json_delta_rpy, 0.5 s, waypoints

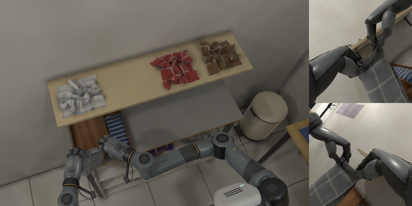R 523 315 256, 53 43 -73, 56 46 69, 0, tips 16 38 125, 24 51 125, 6 51 126, -13 48 121. L 527 403 228, 66 -24 -71, -68 22 -70, 0, tips 18 -44 122, 25 -59 125, 6 -56 124, -13 -51 121. Base. Camera 18 291 1501, 44 -19 -88, -34 -94 3

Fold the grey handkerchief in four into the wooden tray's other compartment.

{"right": {"position": {"x": 1.3, "y": -0.3, "z": 0.5}, "rotation": {"roll": 0.0, "pitch": -0.1, "yaw": 0.0}, "thumb": {"thumb_x": 3.1, "thumb_y": 25.1, "thumb_z": -9.8}, "index": {"index_x": -0.9, "index_y": -15.2, "index_z": -5.8}, "middle": {"middle_x": 0.0, "middle_y": -8.8, "middle_z": -4.6}, "ring": {"ring_x": -0.4, "ring_y": -0.1, "ring_z": 0.0}}, "left": {"position": {"x": 1.4, "y": 2.1, "z": -1.0}, "rotation": {"roll": 0.0, "pitch": 0.0, "yaw": 0.2}, "thumb": {"thumb_x": 1.9, "thumb_y": -14.4, "thumb_z": -5.9}, "index": {"index_x": -1.1, "index_y": 12.0, "index_z": -4.5}, "middle": {"middle_x": 0.0, "middle_y": 4.6, "middle_z": -2.2}, "ring": {"ring_x": -0.2, "ring_y": -1.3, "ring_z": 0.0}}, "base": {"forward": 0.1, "left": 0.0, "turn_left": 0.0}}
